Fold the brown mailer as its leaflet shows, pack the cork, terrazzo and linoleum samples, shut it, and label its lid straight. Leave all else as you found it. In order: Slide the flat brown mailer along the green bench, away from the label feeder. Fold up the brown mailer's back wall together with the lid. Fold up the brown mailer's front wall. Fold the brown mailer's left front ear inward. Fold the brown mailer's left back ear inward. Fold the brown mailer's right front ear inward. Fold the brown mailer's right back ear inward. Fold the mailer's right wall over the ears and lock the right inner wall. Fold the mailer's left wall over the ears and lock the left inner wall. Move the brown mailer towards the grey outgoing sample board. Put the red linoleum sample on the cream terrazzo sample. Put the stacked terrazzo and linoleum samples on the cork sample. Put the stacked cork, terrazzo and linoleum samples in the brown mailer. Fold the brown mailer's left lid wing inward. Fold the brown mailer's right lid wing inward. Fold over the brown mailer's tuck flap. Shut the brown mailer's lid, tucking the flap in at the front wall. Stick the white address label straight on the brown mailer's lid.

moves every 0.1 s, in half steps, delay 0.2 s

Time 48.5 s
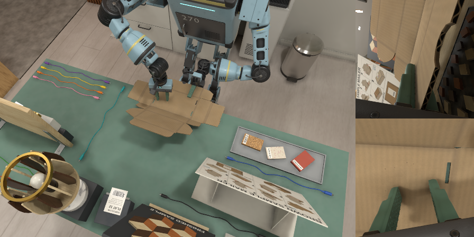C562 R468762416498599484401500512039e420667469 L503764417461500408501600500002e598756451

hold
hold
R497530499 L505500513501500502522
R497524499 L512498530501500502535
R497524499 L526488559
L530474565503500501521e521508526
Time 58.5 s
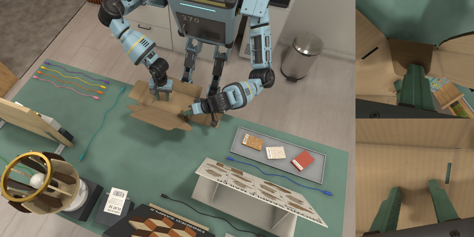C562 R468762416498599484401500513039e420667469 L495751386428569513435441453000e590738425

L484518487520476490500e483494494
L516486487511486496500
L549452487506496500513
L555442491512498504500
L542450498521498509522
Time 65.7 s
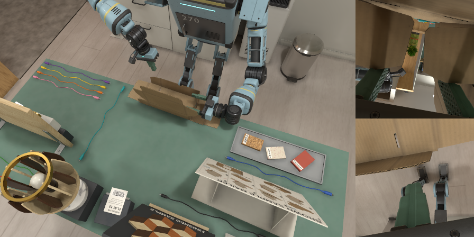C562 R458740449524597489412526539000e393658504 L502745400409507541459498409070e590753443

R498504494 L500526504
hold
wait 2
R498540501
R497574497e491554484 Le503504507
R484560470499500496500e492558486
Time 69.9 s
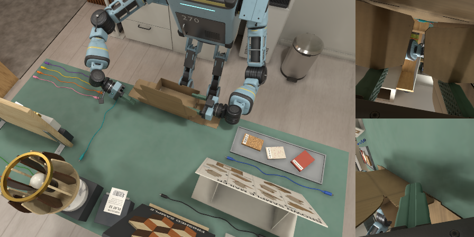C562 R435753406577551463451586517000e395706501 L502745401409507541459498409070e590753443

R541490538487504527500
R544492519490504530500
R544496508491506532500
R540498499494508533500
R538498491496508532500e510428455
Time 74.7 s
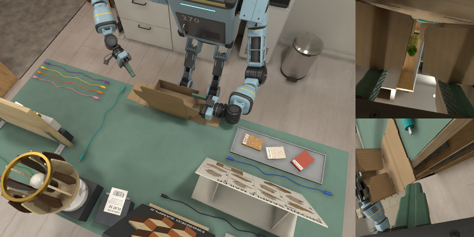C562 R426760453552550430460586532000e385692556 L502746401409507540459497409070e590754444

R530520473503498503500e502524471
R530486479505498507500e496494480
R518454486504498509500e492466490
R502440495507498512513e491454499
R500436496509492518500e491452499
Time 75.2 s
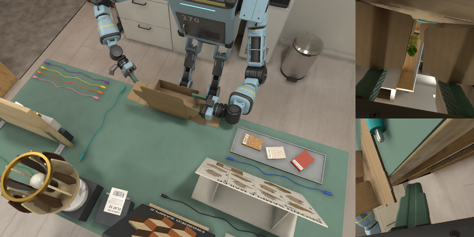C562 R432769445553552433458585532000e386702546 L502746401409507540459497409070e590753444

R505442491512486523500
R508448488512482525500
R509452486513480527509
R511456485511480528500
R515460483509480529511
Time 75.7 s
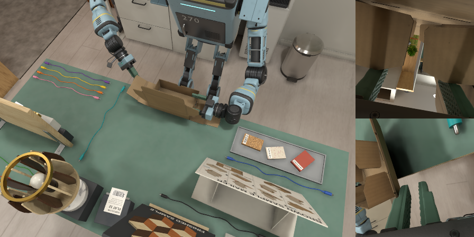C562 R434753444548566442440573533013e383691544 L502746401409507540459497409070e590754444

R517464483512480530500
R518466480514482529514
R522468478514488529500
R523470478514494531512e509468421
R529474475514500531500e516464412
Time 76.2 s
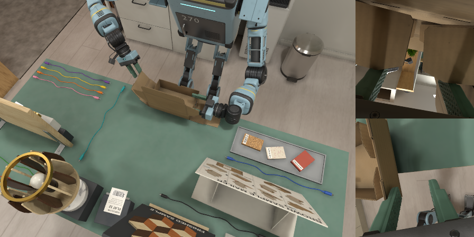C562 R438742441536583458417549527046e383686531 L502746401409507541459497409070e590754444

R534482471514506529507e523468407
R540494467512510523500e529476406
R545504461509510516509e533484411
R541512458498510505500
R534518456485508495505
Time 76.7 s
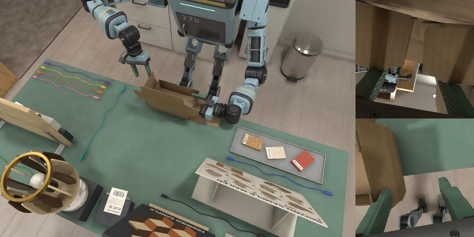C562 R447736434512594469408522533065e388678508 L502746401409507541459497409070e590753444

R523524456476508488500
R518532454469508487486
R514534455469508493500
R513534458474508500470 L501526502501502497493
R510532460480508510500
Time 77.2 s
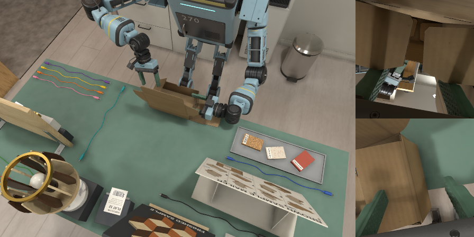C562 R456741423513588455412531536078e392683499 L502746401409507540459497409070e590754444

R504532462486508519491 L501524502500500496488
R497528467491506527500e529508454
R489528472496504534493e536500449 L501520502499502498491
R484528476502504538500
R485532484508502536495
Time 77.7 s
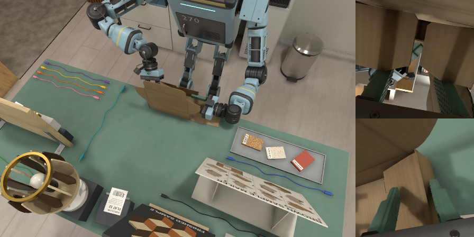C562 R458748414501580440411528536042e396690492 L502746401409508540459498409054e591754444

R481528490510502537500 L503518501
R481524497512500536500
R487516499510500526500
R492510501507502512500
R492510501504502505500
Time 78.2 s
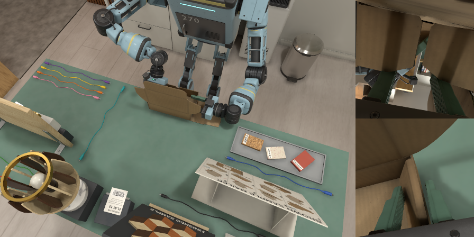C562 R455754410474578444407496538031e406689480 L502746402409507541459499409046e591754444

hold
R492508501503500501495
hold
R490508502503502501495
R490508502501502497500e495496504
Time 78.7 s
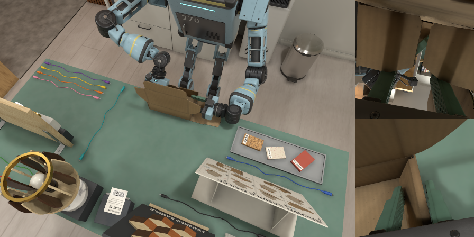C562 R455754410470578445408491537029e408689478 L503746402409507541459499409046e591754444

R490508502498504490500
R488508503497504486500
R486508503496502484495
R488506503495502483500
R486504501493504483495
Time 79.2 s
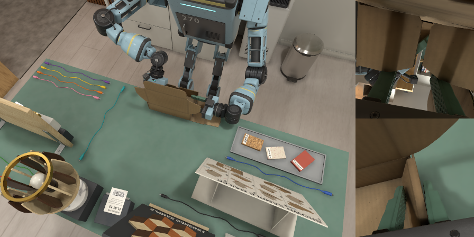C562 R455754410477578442407500537025e404690481 L503747402409507541459499409046e591754444

R486506501499504496500
R487508501509502518500
R489508500512502523495
R489508500506502515500
hold
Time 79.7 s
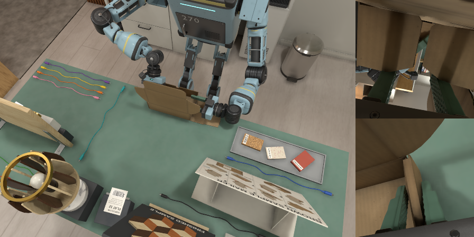C562 R455754410482578441407507537020e402691484 L503746402409507541459499409045e591754444

R487510501 L500518500
Re506494493
R487510501505504507500
R487508501506504510500
R487506501508504514510
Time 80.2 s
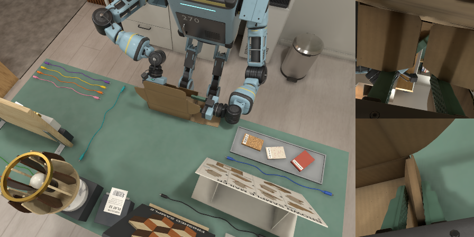C562 R455754410480578441407503536020e403690483 L503746402409507541459499409046e591754444

R487504501509506518507
R495500498509504516500
hold
hold
hold
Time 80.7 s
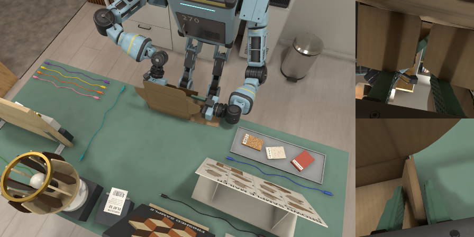C562 R454754411472578444407493537028e406689479 L503746402409507541459499409046e591754444

hold
R493502499501502502495
hold
R493502499503502501495
hold
R493502499500502500495
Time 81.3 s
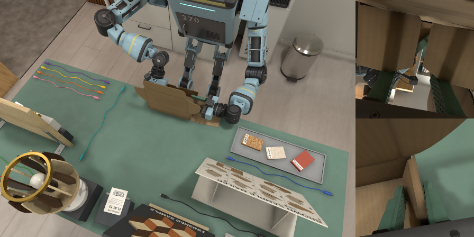C562 R454754411471578445408492537025e407689479 L502746402409507541459499409046e591754444

R493502499498502494500
R494504500495502487495
R494502500493502483500
R493502499493502483495
R495500498493502483500
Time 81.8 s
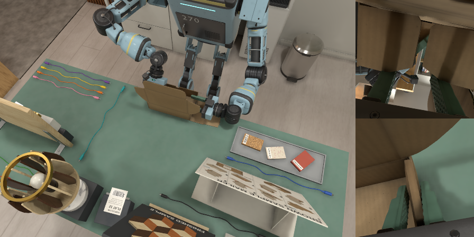C562 R454754411476579443407499537017e404690482 L502746402409507541459499409046e591754444

R495500498496502491496
hold
R499502498500500500496 L499502498500500500500
hold
L499502498
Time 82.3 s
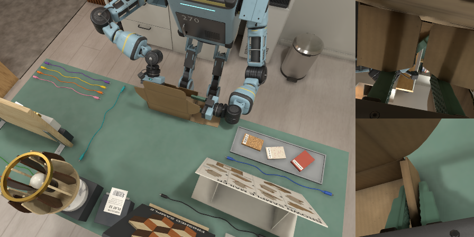C562 R454754411485578440408511537013e400692486 L502746402409507541459499409046e591754444

hold
hold
R499502498501500502500
R497506493504498511500
R492510486509498518505
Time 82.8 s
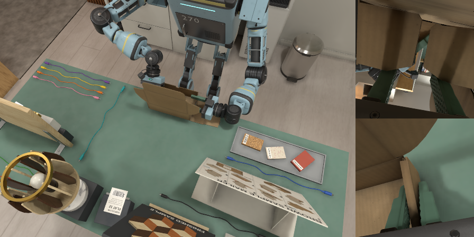C562 R454754411485578440408511537013e400692486 L502746401409507541459499409046e590754444

R494510490508498514500
hold
hold
hold
hold
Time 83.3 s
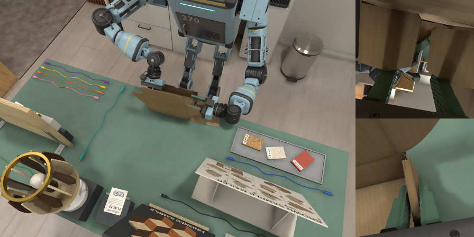C562 R453754409480578441406502535013e403691483 L502746401409507541459499409046e590754444

R493506492507500512510
R492502486510498520507
R495500487509498516500
hold
hold
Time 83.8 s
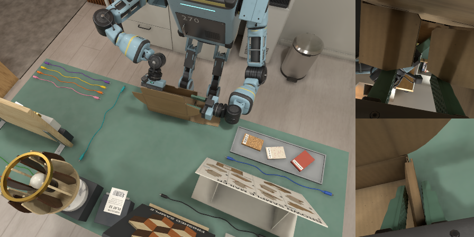C562 R452755407474579444406493533020e405690481 L502746401409507541459499409046e590754444

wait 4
R499502503
hold
hold
R498500501
hold
R497500499500502500495
hold
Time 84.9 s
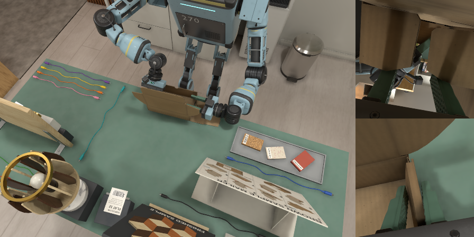C562 R452755407474579444406492533020e406689480 L502746401409507541459499409046e590754444

hold
R498502501501500502495
hold
R500502500501500502496
hold
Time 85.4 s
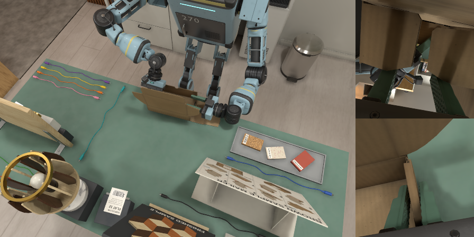C562 R452754407474579444406493533014e405689480 L502746401409507541459499409046e590754444

R501502497501502502497
hold
R500502500501502504497
R500502500501502502500
R499502498499502496497
R499502498496502489500e489500511
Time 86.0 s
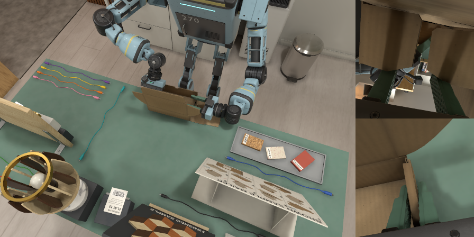C562 R452754407475579444406493532011e405689481 L502746401409507541459499409046e590754444

R499502498494504485497
R497500499494504485500
R499498498493502483500
R500498500493500483500
R500500500500500500505
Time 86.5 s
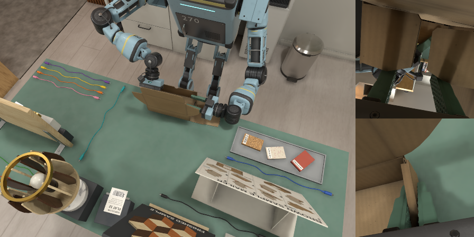C562 R452755407483579441406505533010e402690484 L502746401409507541459499409046e590754444

R501502497505500513500
R505502496504498511500
R502502499502500506505
hold
hold
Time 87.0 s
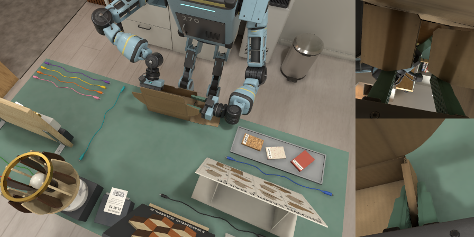C562 R452755407480579442406501533009e402690483 L502746401409507541459499409046e590754444

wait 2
R500510500500502500507
R500518500
R498528501e505508496
R496536501503502501507
R496540501503502501507
R494538502
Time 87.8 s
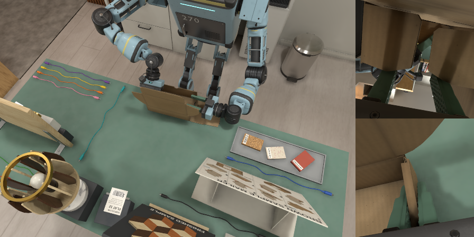C562 R452756407480578441405501533010e403690483 L503746401409507541459499409046e590754444

R494530502
hold
hold
R494520500 L525492492496498491503
R494514500 L551486486492494480504
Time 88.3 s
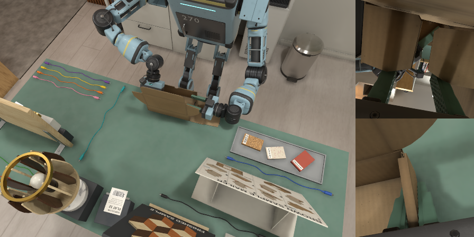C562 R452758407481579442405500532009e403692483 L503746401409507541459500409046e590754444

R494506500 L562504482488492477500
R494502502 L553532483489494478500
R499500507498504501500 L517550495495496487500
R503500512498504501500 L476552510499500496509
R503500514 L450534520499500498500
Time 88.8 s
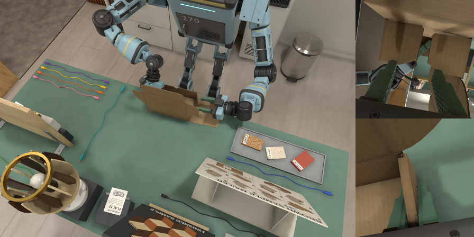C562 R451758408480579442406500534009e403692483 L515749398410525535463500407050e602751443

R504502516500504500500 L444510522500500500516
R506502515 L450500520
R508502514500504500500 L454500520500500500518
R506506509 L455500518
R503508503 L459500516
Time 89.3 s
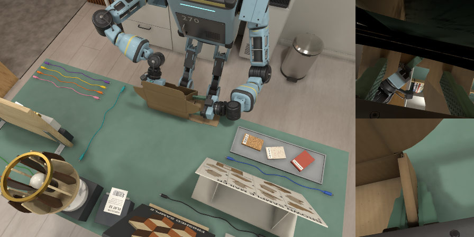C562 R452758412478579443407500537009e402693484 L503755403410526536463500407081e596754445

R502510499 L476502510
L491502504
hold
hold
hold
hold
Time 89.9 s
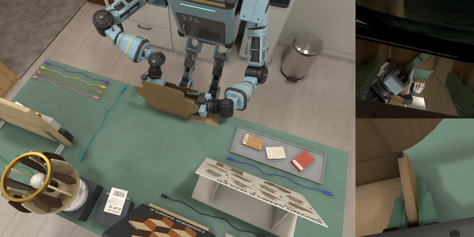C562 R452759412478580444407500537009e403693484 L496755406410526535463500407090e591755446

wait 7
L503500501
hold
hold
hold
L533498485500500500490
L568496471500500500490
L587486465498500501464
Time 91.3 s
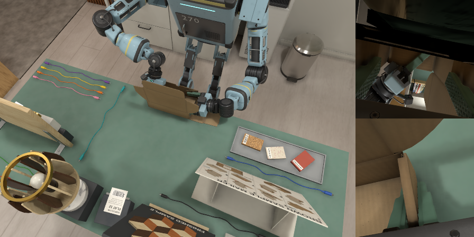C562 R453758412478579443407500537009e403693484 L497755406410526535463500407090e592755446

L590476466496500500462
L581480476483504500500
L570492487472506500483
L559502496465506499500
L551504497463506500492
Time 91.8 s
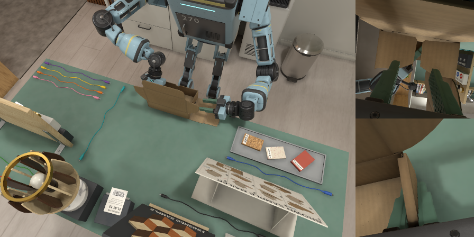C562 R453758412478579443407500537009e403693484 L519750398411529534462491408036e605751444

L547506499463506500500
L547504499464506501493
L547504499464506501500
L547504499465504499480
L549506498465504499500
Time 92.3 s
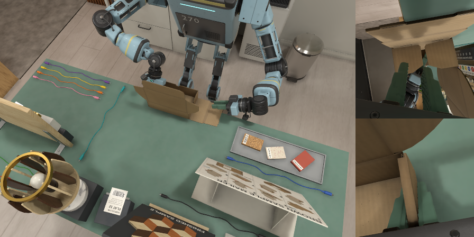C562 R453758412478579443407500537009e403693484 L533751398412540527457460419020e616748448

L549504498463506500500
L544504497464506501500
L540506497464506501500e521500530
L534508499463506500500
L527510502463506500500
